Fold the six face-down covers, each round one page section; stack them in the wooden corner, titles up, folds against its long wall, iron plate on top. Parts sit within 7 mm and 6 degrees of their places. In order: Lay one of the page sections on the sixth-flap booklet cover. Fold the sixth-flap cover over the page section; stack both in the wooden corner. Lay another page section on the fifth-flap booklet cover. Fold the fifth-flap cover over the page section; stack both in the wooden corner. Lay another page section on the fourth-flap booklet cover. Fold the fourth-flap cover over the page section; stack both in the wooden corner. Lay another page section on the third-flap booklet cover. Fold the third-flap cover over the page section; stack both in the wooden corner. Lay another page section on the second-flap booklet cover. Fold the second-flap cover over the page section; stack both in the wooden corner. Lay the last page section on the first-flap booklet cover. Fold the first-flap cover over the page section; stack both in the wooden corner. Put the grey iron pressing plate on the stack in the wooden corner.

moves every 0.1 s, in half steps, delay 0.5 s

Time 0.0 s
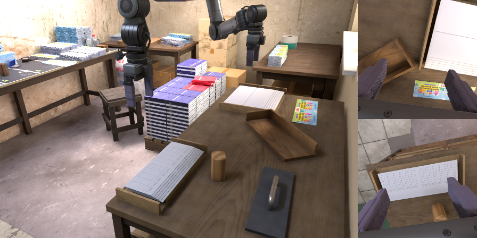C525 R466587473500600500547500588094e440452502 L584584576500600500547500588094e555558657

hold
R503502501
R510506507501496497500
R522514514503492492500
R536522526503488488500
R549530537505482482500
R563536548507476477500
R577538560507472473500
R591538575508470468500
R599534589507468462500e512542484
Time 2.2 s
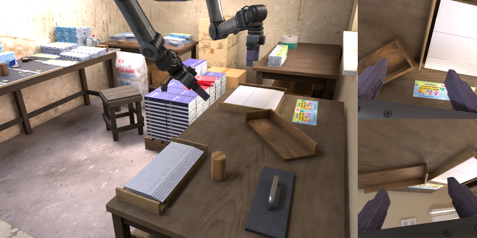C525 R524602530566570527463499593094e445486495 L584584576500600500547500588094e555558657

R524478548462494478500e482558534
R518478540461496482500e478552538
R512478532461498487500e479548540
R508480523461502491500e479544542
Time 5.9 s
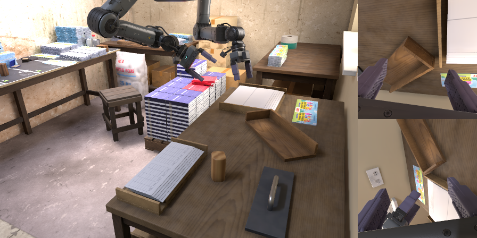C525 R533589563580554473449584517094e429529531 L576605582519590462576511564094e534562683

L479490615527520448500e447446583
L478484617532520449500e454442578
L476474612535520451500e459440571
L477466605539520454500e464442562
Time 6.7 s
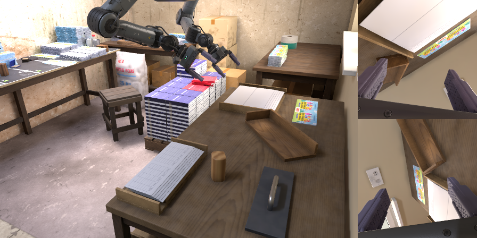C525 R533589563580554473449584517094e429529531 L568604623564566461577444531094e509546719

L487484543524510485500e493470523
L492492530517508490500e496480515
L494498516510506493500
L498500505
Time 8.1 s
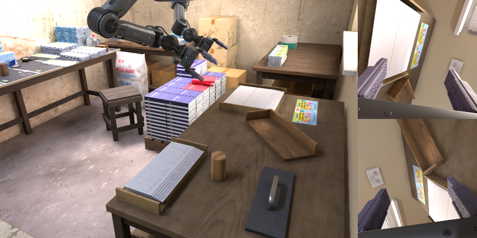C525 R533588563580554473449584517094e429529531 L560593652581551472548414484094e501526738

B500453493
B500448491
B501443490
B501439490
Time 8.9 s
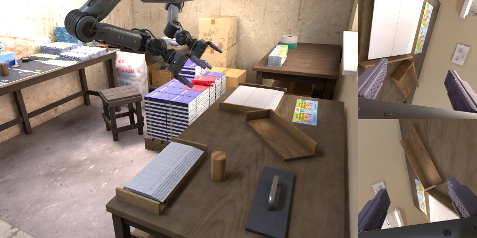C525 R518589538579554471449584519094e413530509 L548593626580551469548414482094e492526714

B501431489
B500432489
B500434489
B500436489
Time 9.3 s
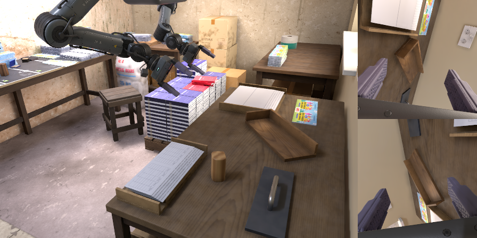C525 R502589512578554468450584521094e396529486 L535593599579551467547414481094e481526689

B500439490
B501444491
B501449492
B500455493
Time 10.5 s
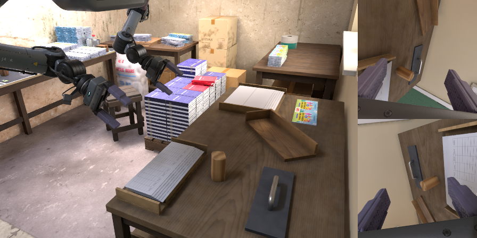C525 R454588446575554462452584525094e347529430 L495593530576551460546414477094e449526625

hold
hold
R500504500 L500504500
R500514500e500514500 L500514500e500514500
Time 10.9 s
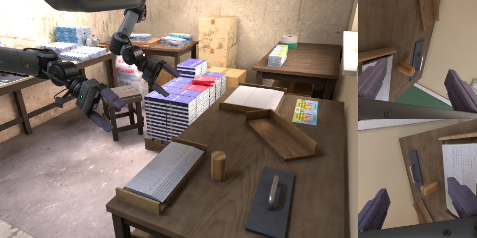C525 R451588442575554461452584525094e343529426 L492593526576551460546414477094e447526621

R500528500e500530500 L500528500e500530500
R500542500e500540500 L500542500e500540500
R500552500e503544501 L500552500e501544497
R500548500e501542502 L500546500e499544498
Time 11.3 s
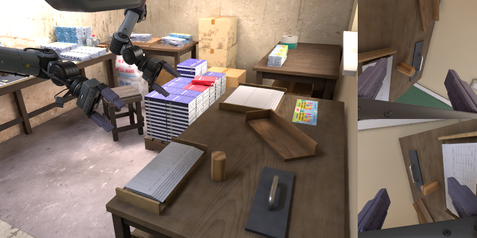C525 R451588442575554461452584525094e343529427 L492593526576551460545414477094e447526621

R500540500e500540500 L500540500e500540500
R500538500e500540500 L500540500e500540500
R500538500e500540500 L500538500e500540500
R500538500e500540500 L500538500e500540500
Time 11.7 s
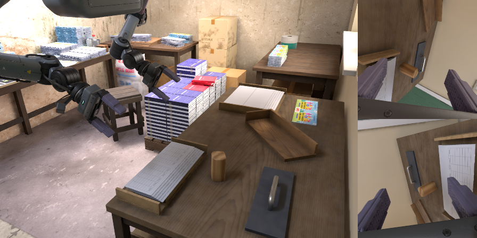C525 R451595442575554461452584525094e344535427 L492599526576551460546414476094e447532620

R500536500e499538498 L500536500e501538502
R500524500e497534499 L500524500e500534504
L500510500
R500502500
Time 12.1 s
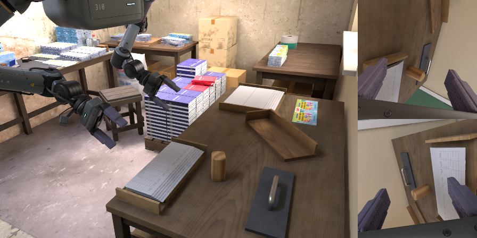C525 R451604442575554461452584525094e344544427 L492608526576551460545414477094e447541620

hold
hold
hold
R497508499500500500460 L500508500500500500460
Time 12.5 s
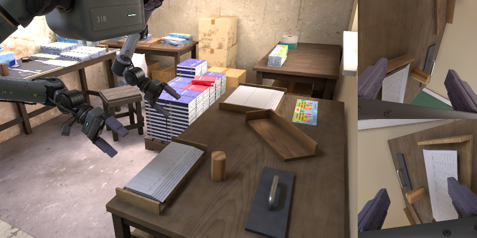C525 R451612442575554461452584525094e343553427 L492616526576551460545414477094e447549621

R497518497500500500460 L499518498500500500460
R496528495500500500460 L498526496500500500460
R496534495500502500460 L498534496
R496536495500502500460 L498536496500500500460
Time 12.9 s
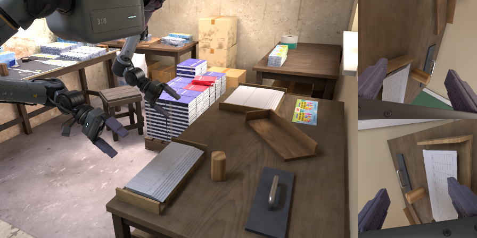C525 R451612442575554461452584525094e343553427 L492616526576551460545414477094e447550621

R496536495501500502460 L497534499502500499460
R496528495 L497528499501500502471
R496518495 L499520498
L500510500500500500500
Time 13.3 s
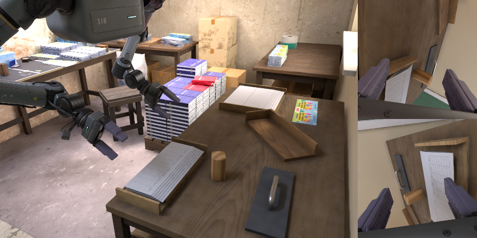C525 R451616442575554461452584525077e344554426 L492620526576551460545414477080e447551619

R500502500
hold
hold
R503518501498500496500
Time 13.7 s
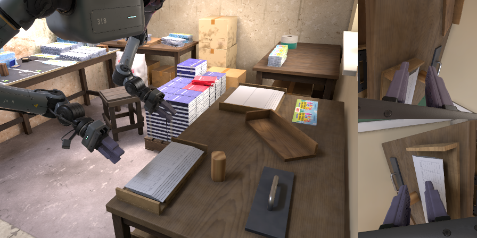C525 R450623441574555461452584525022e345555427 L491627525576551460546414476023e446554617

R505538502496500491500
R510560502494502487500
R513572501492502486500
R522566495492500488500
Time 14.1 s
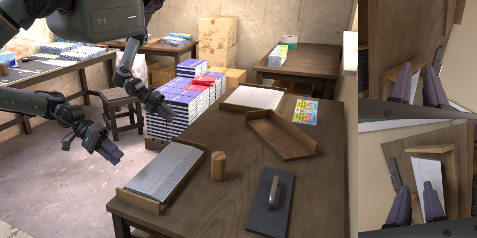C525 R449624441574555461452584525022e345555427 L491628525576551460546414476022e446555616

R530552489496500491500
R530532484498500496500
R527514486
R514504492
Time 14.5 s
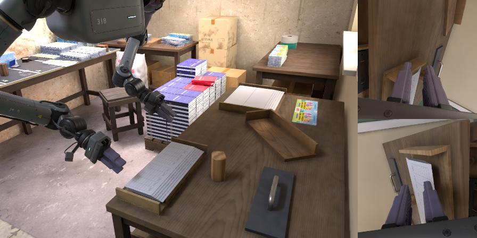C525 R451634441577548458458588523022e347560431 L491628525576551460546414476022e446555616

R504498498500500500500
R500490500498500496500
R500482500497500493500
R500480500492500486500
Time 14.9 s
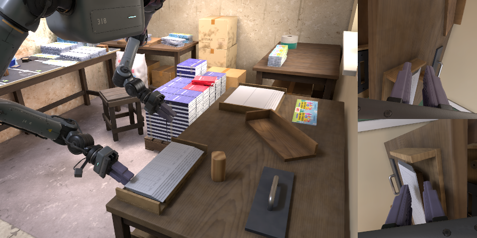C525 R457644438580542457463591520022e354567437 L491628525576551460546414476022e446555616

R498484501488500479500
R497490503488500477500
R497492503490500483500
R500494500494500492500
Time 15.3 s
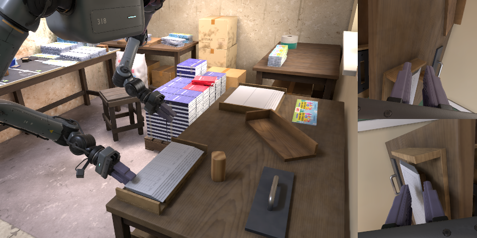C525 R458643438581540457465592519022e354568436 L491628525576551460546414476022e446555616

R499498498498500496500
hold
R500502500500500500478
hold
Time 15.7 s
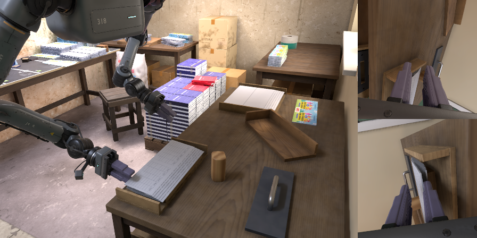C525 R458640438586524454479597512022e355569440 L491628525576551460546414476022e446555616

hold
hold
hold
hold
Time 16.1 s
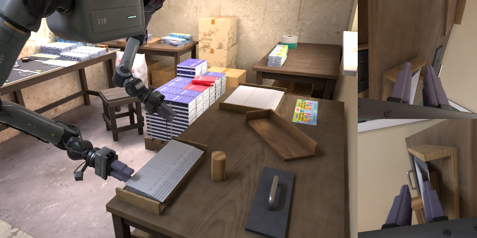C525 R458639438586521454481598510022e356570441 L491628525576551460546414476022e446555616

hold
hold
R500496500
R500482500499500498500e500496489
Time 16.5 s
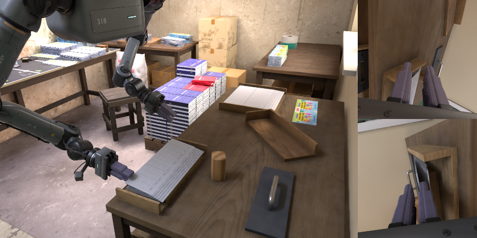C525 R458639438586521454481598510004e356570441 L491628525576551460546414476022e446555616

R498464501498500495500
R501440502496500491500
R506424508494498487500
R530436528492496486500
R557458549492494488500
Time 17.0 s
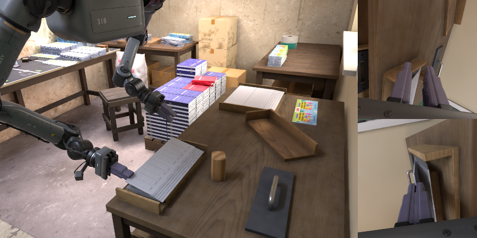C525 R458638438586521454481598510001e356570441 L491628525576551460546414476022e446555616

R575476565495494489500
R578490572498492490500
R567498582
R555502587e547534560
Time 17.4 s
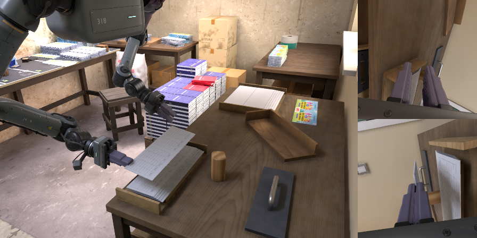C525 R459625439588513454488599506001e353567438 L491628525576551460546414476022e446555616

R541506596502502504500e545526570
R533510597503504507500
R525512594505504511500
R516510585505506511500
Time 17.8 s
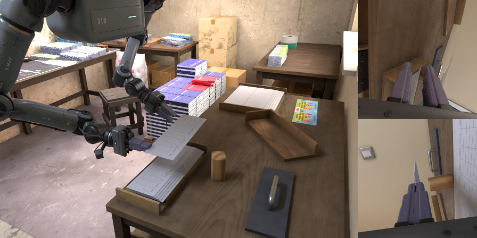C525 R475621454591505458496600502001e361574445 L491628525576551460546414476022e446555616

R509508564504506509500
R505506541
R502504519501500502500
R500502504503500501500
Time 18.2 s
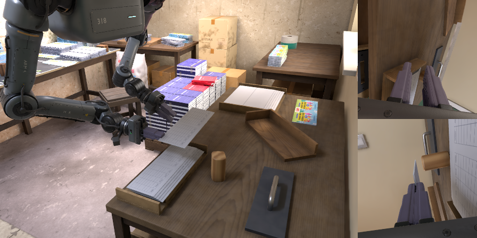C525 R484622475590509457492600504001e370580461 L491628525576551460546414476022e446555616

hold
hold
B500501500
B500504500
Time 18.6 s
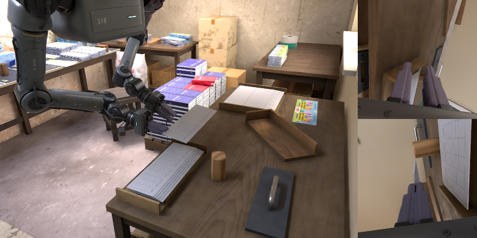C525 R485624488588515454487599506001e375580475 L491628526576551460546414476022e446555616

B499510500
B498518500
B497526500
B497533500
B497539500
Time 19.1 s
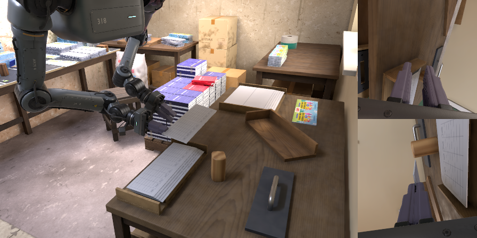C525 R485624488587516454486599507001e375580476 L491628525576551460546414476022e446555616

B496545500
B495551500
B495556499
B495560499
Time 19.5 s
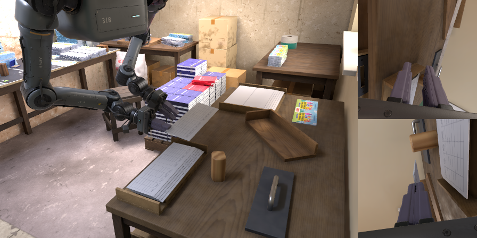C525 R489624494587516454486599507001e379580482 L495629531576551460546414476022e450555622

B494563500
B493566500
B493568500
B494569500
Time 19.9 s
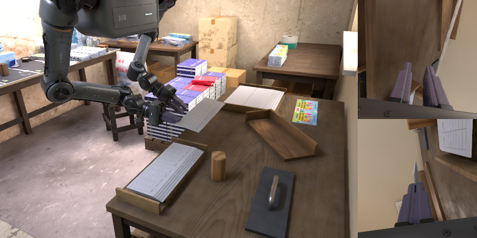C525 R499624511587516454486599507001e389580499 L505629548576551460546414476022e460555639

B494570500
B494570499
B494568499
B494566500
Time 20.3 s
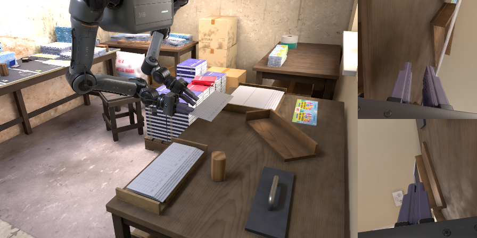C525 R514624535587516454486599507001e404580523 L520628572576551460546414476022e475555663

B494564500
B494560500
B494556500
B495551500
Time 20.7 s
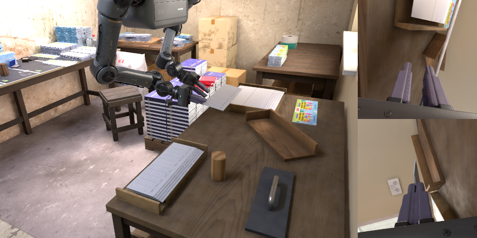C525 R531624562587516454486599507001e420580550 L537628599576551460545414476022e491555690

B496545500
B497539500
B497533499
B497526499
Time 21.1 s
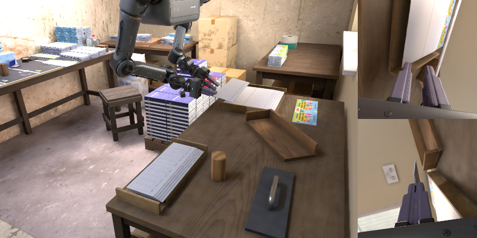C525 R546624586587516454486599508001e435580574 L552628624576551460545414476022e506555714

B498519500
B499512500
hold
hold
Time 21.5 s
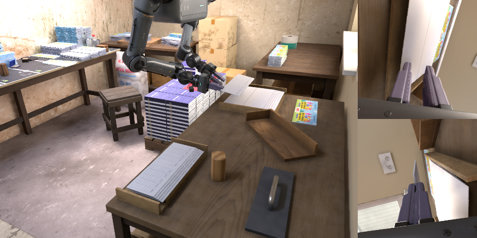C525 R557624604587516454486599508001e446580592 L563628641576551460545414476022e517555732

hold
R500516500502500504500
R503532503503500507500
R504546500506500508500
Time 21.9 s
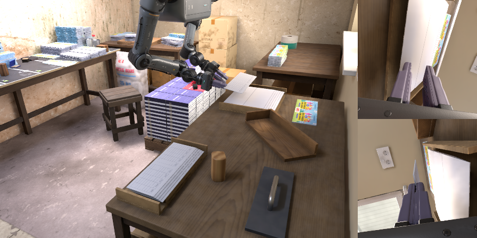C525 R561624612587516454486599508001e451580600 L567628649576551460545414476022e522555740

R504552498506500508500
R503546501504500509500
R503534501503500507512
R501518502
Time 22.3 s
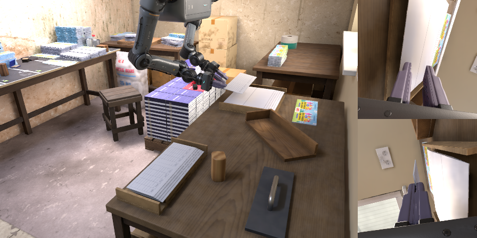C525 R561625611587517454485599508001e451580600 L567628649576551460545414476022e522555740

R500506500501500502500
hold
hold
hold
